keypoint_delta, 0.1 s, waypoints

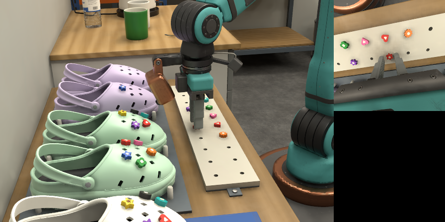R 55 417 862, 0 100 0, 17 0 -99, 27. Camera 446, -1 41 91, 100 3 0

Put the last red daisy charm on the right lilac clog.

R500506500504501475496501524
